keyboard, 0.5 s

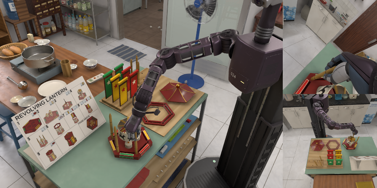R -32 899 811, 4 100 7, -60 9 -79, 7, tips 13 29 105, 20 49 105, 6 48 105, -9 35 51, -17 31 47. Base. Camera 1049, 0 62 78, 100 0 0

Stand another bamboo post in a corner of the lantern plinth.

> d1 r4 z7 thumb -1 -8 1 index 1 8 1 middle 0 5 0
